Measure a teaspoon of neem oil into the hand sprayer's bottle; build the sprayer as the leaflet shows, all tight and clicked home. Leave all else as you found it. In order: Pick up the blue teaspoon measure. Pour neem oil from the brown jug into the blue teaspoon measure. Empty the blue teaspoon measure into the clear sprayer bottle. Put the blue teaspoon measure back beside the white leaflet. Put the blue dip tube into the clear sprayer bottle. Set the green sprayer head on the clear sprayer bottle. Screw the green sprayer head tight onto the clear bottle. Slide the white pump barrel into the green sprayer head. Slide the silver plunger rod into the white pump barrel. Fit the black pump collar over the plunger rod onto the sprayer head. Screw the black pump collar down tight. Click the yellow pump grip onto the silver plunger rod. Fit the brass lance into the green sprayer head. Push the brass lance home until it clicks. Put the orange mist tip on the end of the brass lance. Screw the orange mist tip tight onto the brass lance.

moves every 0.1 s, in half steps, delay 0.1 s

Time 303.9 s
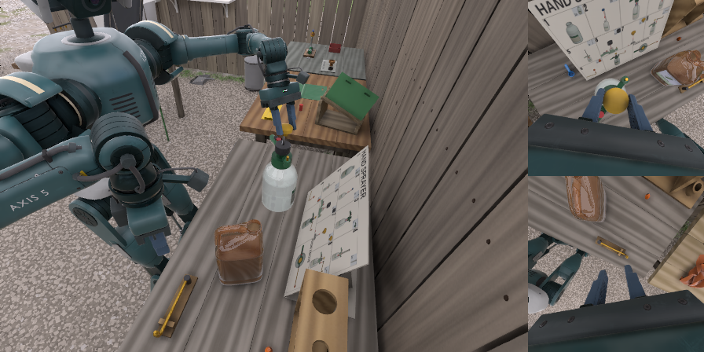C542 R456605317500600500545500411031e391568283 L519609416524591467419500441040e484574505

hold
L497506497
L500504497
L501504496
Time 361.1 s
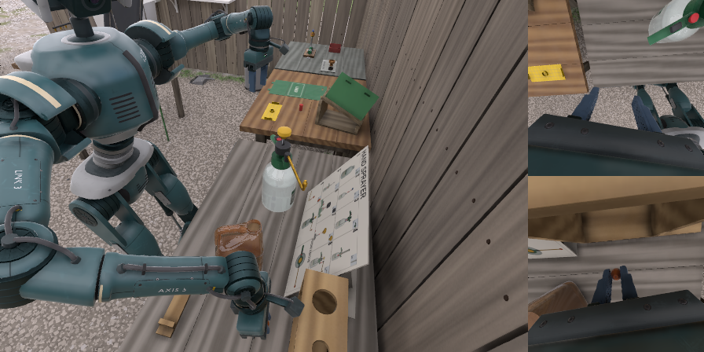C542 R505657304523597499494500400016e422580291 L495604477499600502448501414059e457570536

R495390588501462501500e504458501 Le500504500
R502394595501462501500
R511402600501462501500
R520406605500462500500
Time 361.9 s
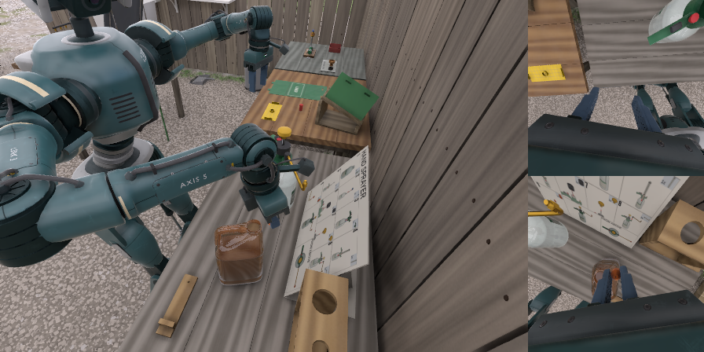C542 R508615343520597510545500411016e433564299 L495604477499600502448501414059e457571536

R563460599501466499500e575482580
R569474585501468499500 L500502500
R566492561501474499500
R560504544500480500500
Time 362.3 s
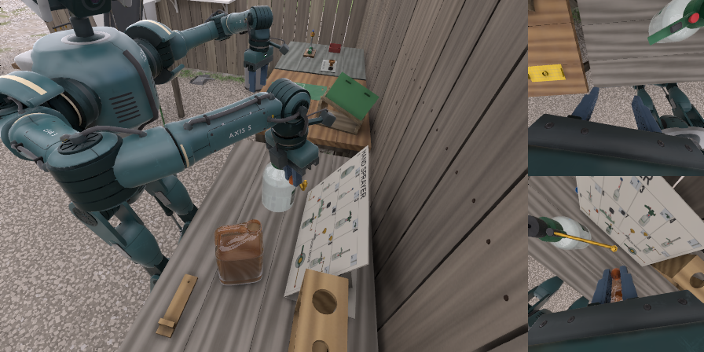C542 R521606364516598515566501425016e448560315 L495604477499600502448501414059e457570536

R545510525499486499500
R529510513500490497500
R514506502
hold
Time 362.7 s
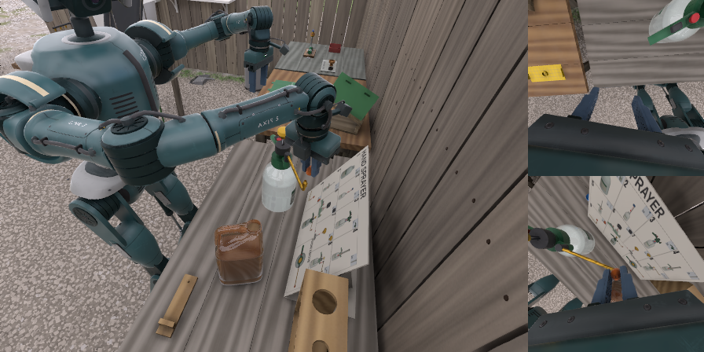C542 R530607371514598517575501433016e456562327 L495604477499600502448501414059e457571536

hold
hold
hold
hold
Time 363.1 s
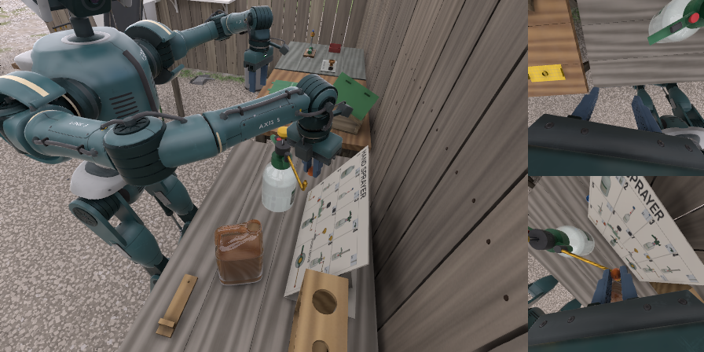C542 R531607371515597517575500434016e456562327 L495604477499600502448501414059e457571536

hold
hold
hold
hold
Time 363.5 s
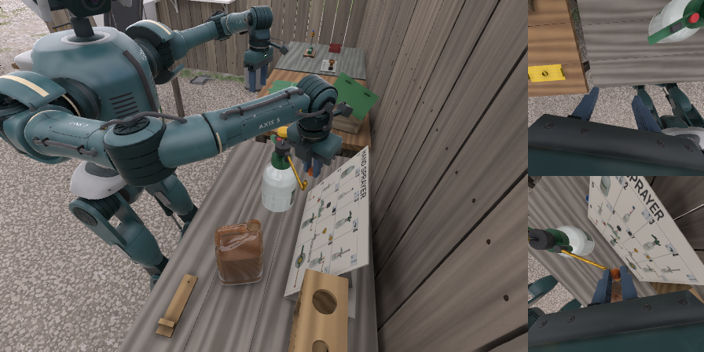C542 R531607371515597517575500434016e456562327 L495604477499600502448501414059e457571536

hold
hold
hold
hold
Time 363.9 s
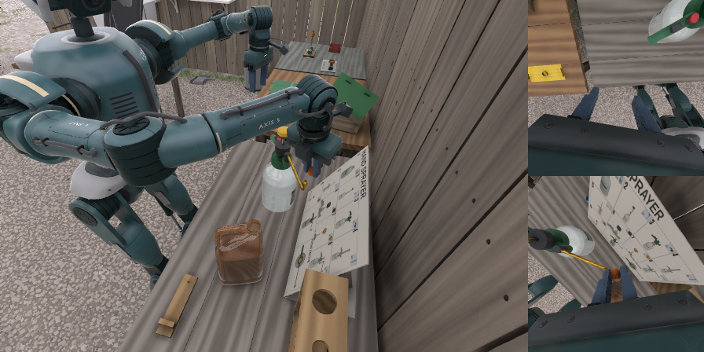C542 R531607371515597517575500434016e456562327 L495604477499600502448501414059e457571536

hold
hold
hold
hold
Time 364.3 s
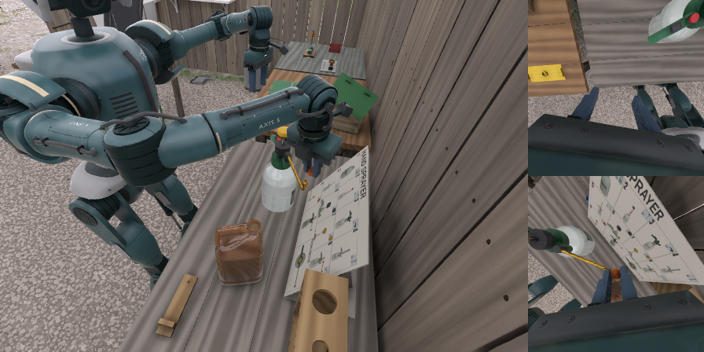C542 R531607371515597517575500434016e456562327 L495604477499600502448501414059e457571536

hold
hold
hold
hold
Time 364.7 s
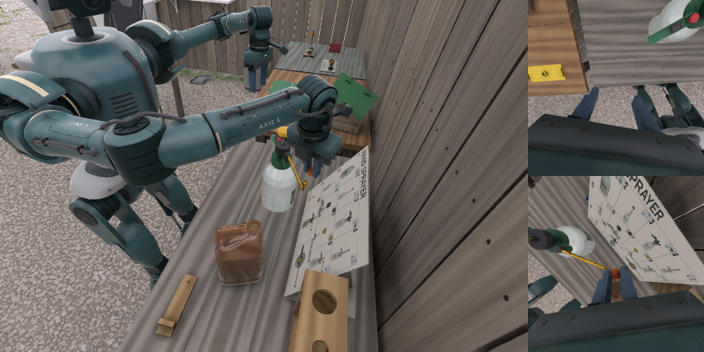C542 R531607371515597517575500434016e456562327 L495604477499600502448501414059e457571536

hold
hold
hold
hold
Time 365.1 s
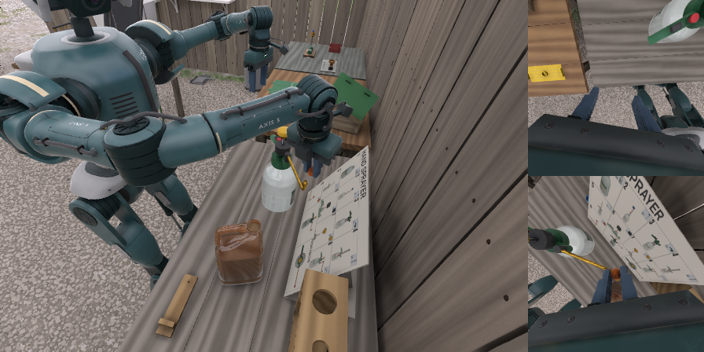C542 R531607371515597517575500434016e456562327 L495604477499600502448501414059e457571536

hold
hold
hold
hold
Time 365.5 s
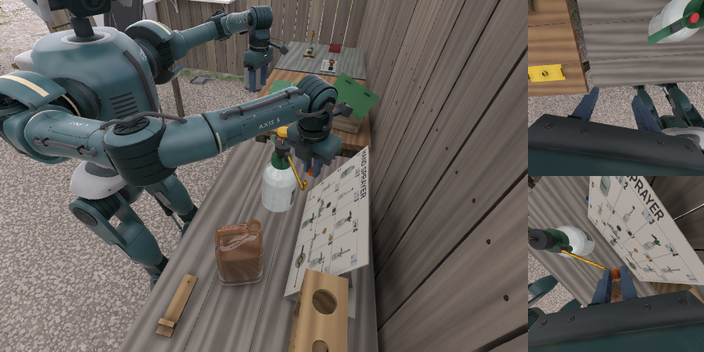C542 R531607371515597517575500434016e456562327 L495604477499600502448501414059e457571536

hold
hold
hold
hold
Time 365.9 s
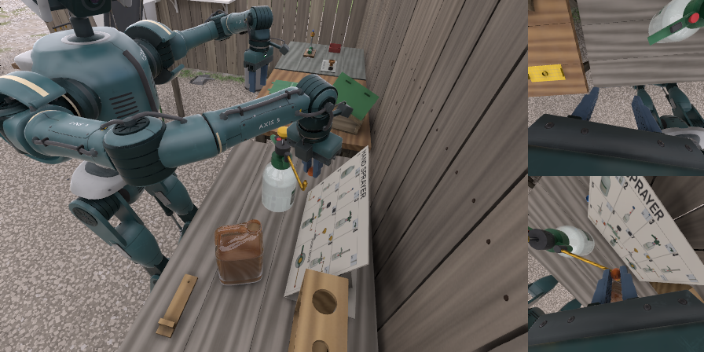C542 R531607371515597517575500434016e456562327 L495604477499600502448501414059e457571536

hold
hold
hold
hold
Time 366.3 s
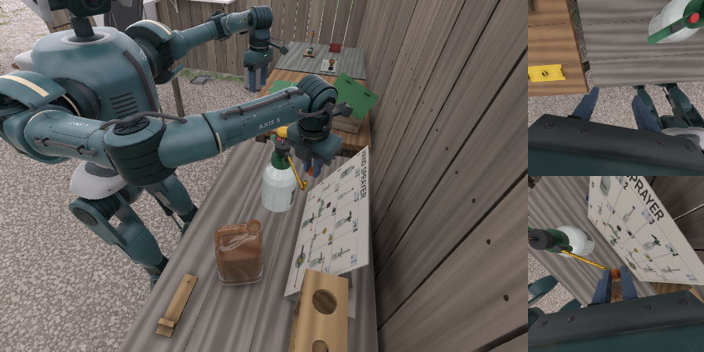C542 R531607371515597517575500434016e456562327 L495604477499600502448501414059e457571536

hold
hold
hold
hold
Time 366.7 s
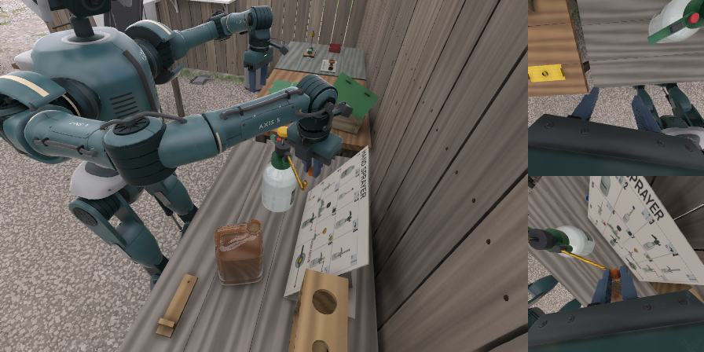C542 R531607371515597517575500434016e456562327 L495604477499600502448501414059e457571536

hold
hold
hold
hold
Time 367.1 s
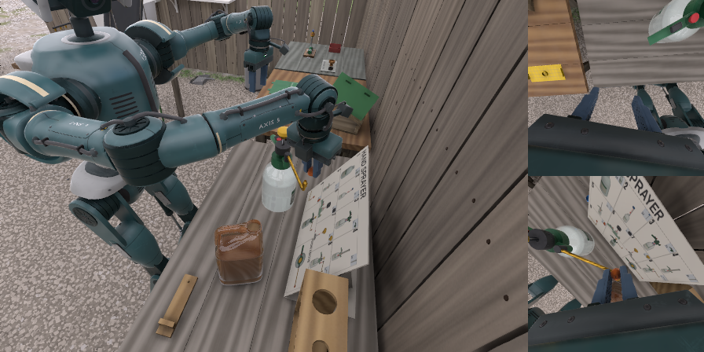C542 R531607371515597517575500434016e456562327 L495604477499600502448501414059e457571536

hold
hold
hold
hold
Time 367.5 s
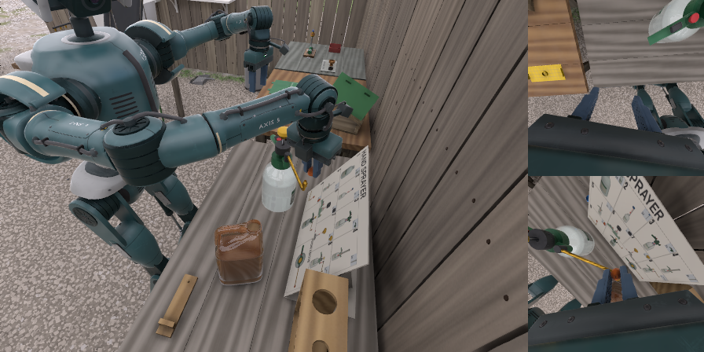C542 R531607371515597517575500434016e456562327 L495604477499600502448501414059e457571536

R499500499
hold
R496502496
R494504495
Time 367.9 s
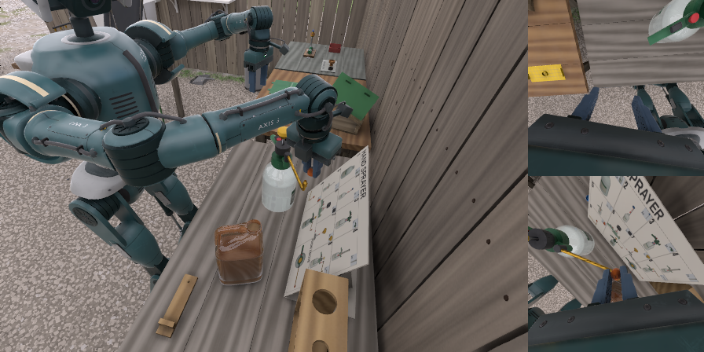C542 R531607371515597517575500434016e456562327 L495604477499600502448501414059e457571536

R493504493
R493504493499500501500
R491504495
R491506495
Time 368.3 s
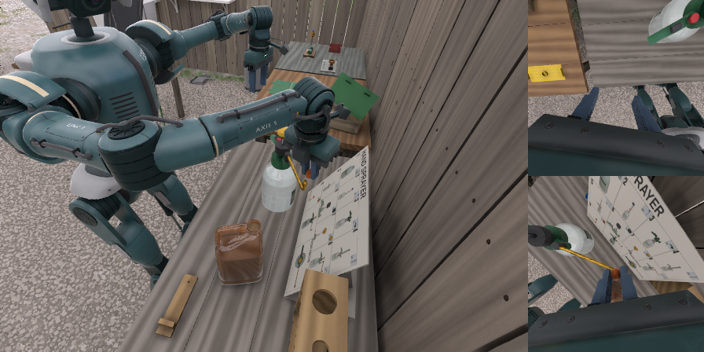C542 R529608370515597517575500434016e455562325 L495604477499600502448501414059e457571536

R493506493
R494506495
R496506496
R497508497
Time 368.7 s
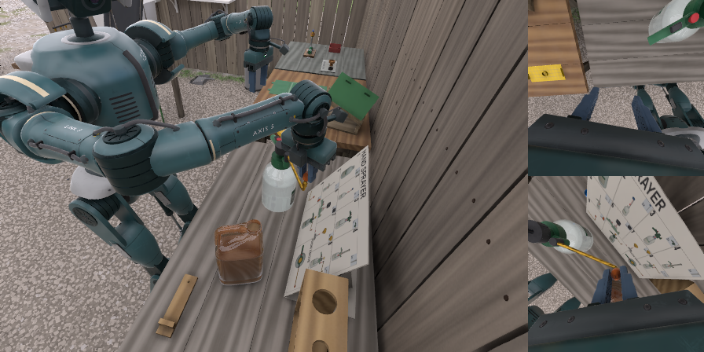C542 R528609369514598517575500434016e454563323 L495604477499600502448501414059e457571536

R499510499
R500510500
R500510500
R500512500
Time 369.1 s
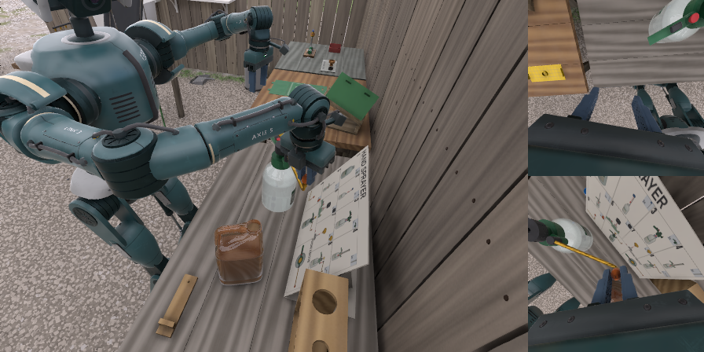C542 R527611368514598517575500434016e454564322 L495604477499600502448501414059e457571536

R500510500
R500500500
hold
hold
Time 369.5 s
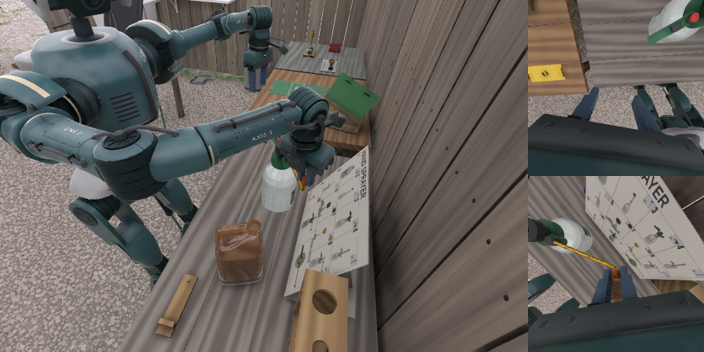C542 R527612368514597517575500434016e454564322 L495604477499600502448501414059e457570536

hold
hold
hold
hold
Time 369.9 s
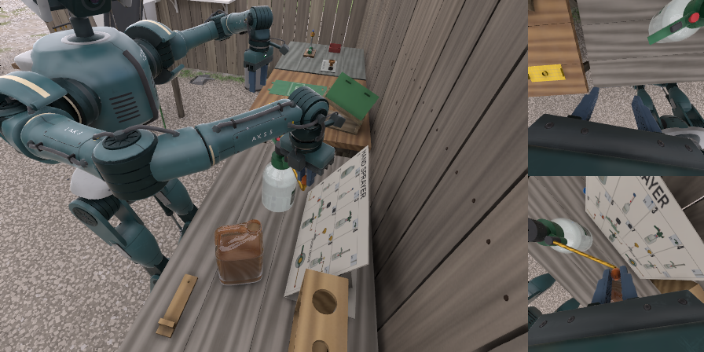C542 R527612368515598517575500434016e454564322 L495604477499600502448501414059e457571536

hold
R501500499500512500500
R501500499500528500500
R501502499500538500500
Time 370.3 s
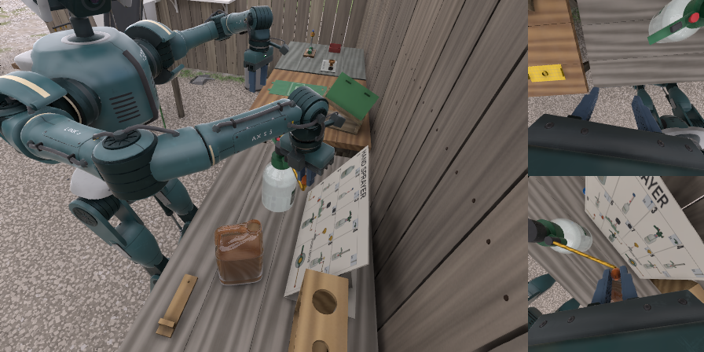C542 R527612368515598516573500431016e454564322 L495604477499600502448501414059e457571536

R501502499500540500500
R501502499500542500500
R501502499500542500500
R500502500500540500500
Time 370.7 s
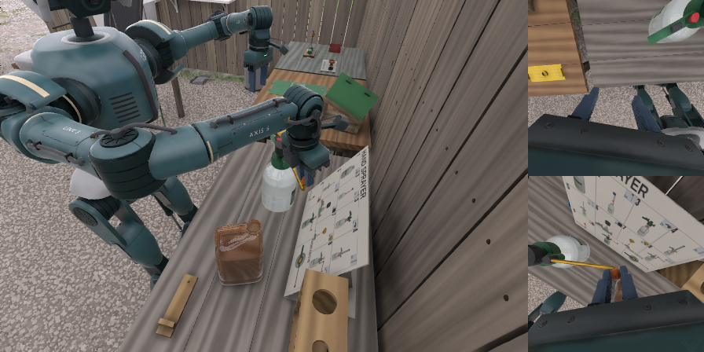C542 R527612368519597511550500414016e453563322 L495604477499600502448501414059e457571536

R501502499500540500500
R501502499500540500500
R501502499500542500500
R499500499499540501500
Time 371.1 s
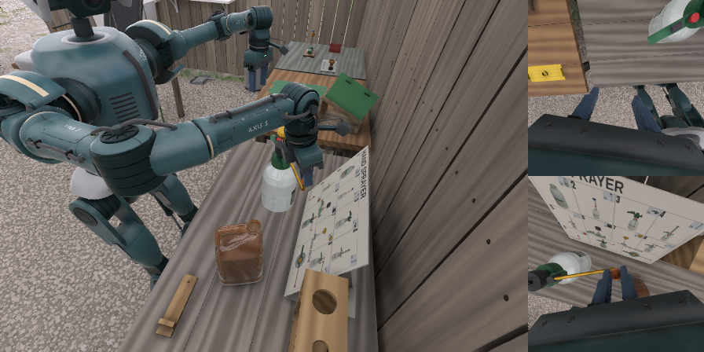C542 R528612368522597505523500403016e453562322 L495604477499600502448501414059e457571536

R499502499499540501500
R501502499500540500500
R501500499500540500500
R500500500500542500500
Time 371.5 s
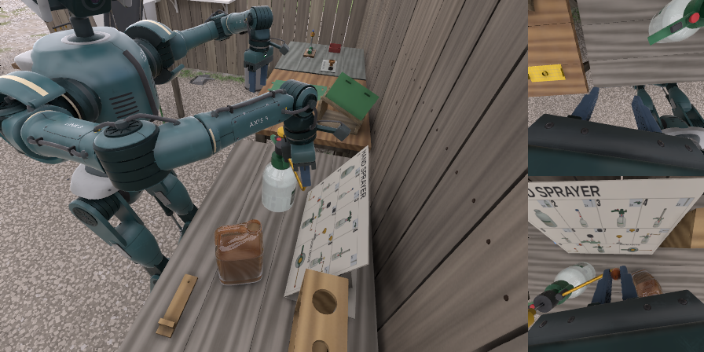C542 R528612368522598499494500400016e454561324 L495604477499600502448501414059e457571536

R500500500499542499500
R500502500500540500500
R501502499500540500500
R501500499500540500500
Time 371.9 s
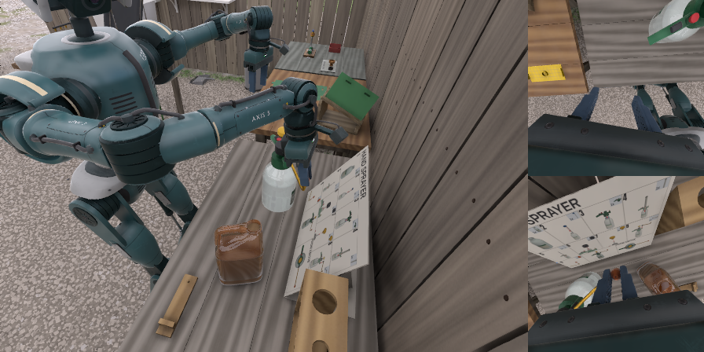C542 R527612368521598492464500407016e455561327 L495604477499600502448501414059e457571536

R500502500500540500500
R500502500500540500500
R500500500500540500500
R500502500500540500500
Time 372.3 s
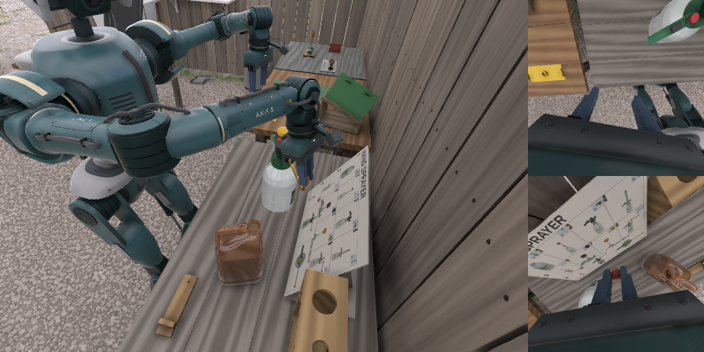C542 R527612368518598487442500419016e457560330 L495604477499600502448501414059e457571536

R500502500500540500500
R500502500500540500500
R500500500499540501500
R500502500499540501500
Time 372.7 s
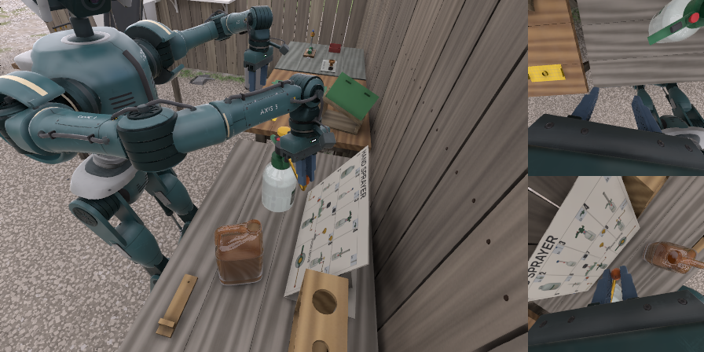C542 R527612367513598482418501442016e458561334 L495604477499600502448501414059e457571536

R500502500500540500500
R499502499500540500500
R499500499500540500500
R500500500499540501500
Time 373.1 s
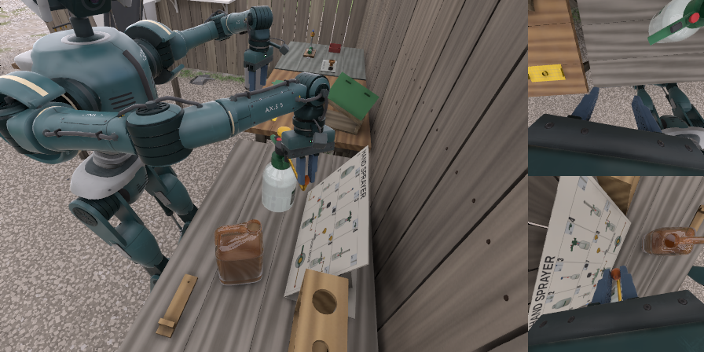C542 R527612367507598479405500469016e460561338 L495604477499600502448501414059e457571536

R500502500500540500500
R499502499500542500500
R499502499500542500500
R500502500499540501500
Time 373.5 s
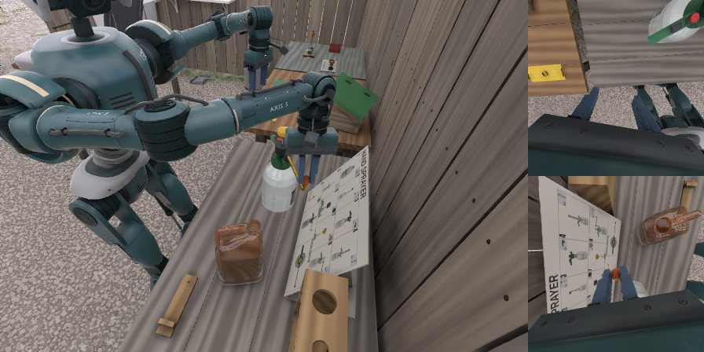C542 R527612367501598478400500498016e461562342 L495604477499600502448501414059e457571536

R500502500499540501500
R500502500500528500500
R500502500500512500500
hold
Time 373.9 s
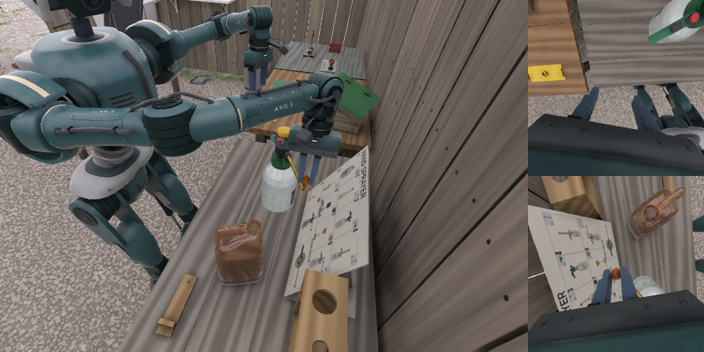C542 R527612367495598479403500524016e462563346 L495604477499600502448501414059e457571536

hold
hold
hold
hold
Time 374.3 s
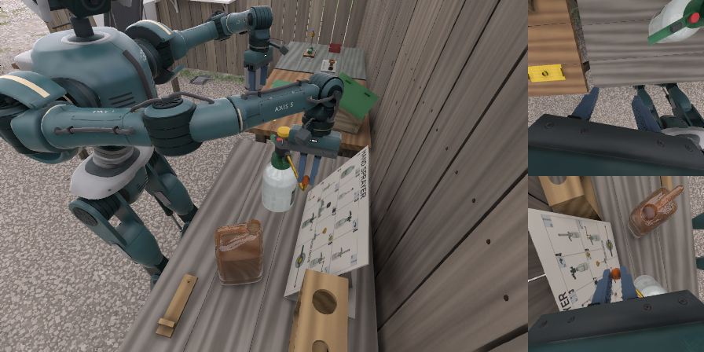C542 R527612367495598479403500526016e462563346 L495604477499600502448501414059e457571536

hold
hold
hold
hold
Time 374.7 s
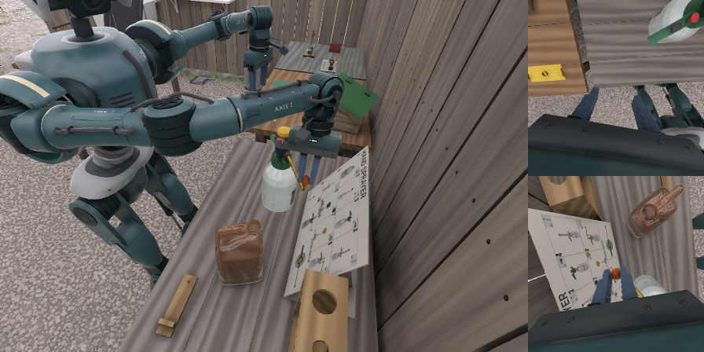C542 R527612367495598479403500526016e462563346 L495604477499600502448501414059e457571536

hold
hold
hold
hold
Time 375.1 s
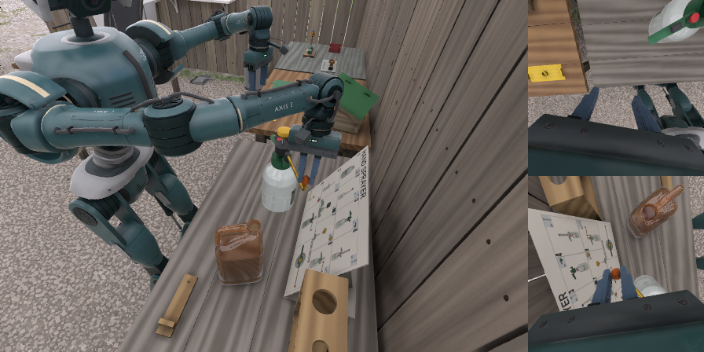C542 R527612367495598479403500526016e462563346 L495604477499600502448501414059e457571536

hold
hold
hold
hold
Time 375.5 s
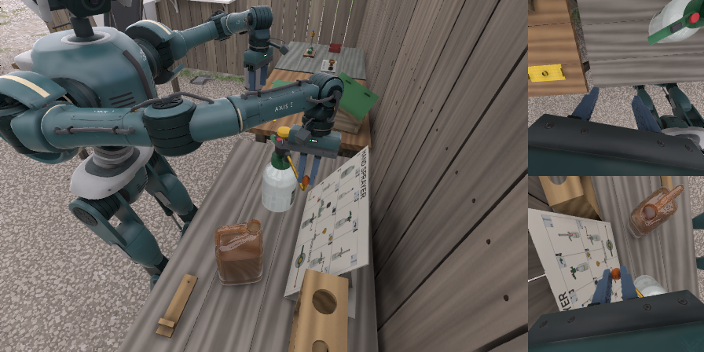C542 R527612367495598479403500526016e462563346 L495604477499600502448501414059e457571536

hold
hold
hold
hold
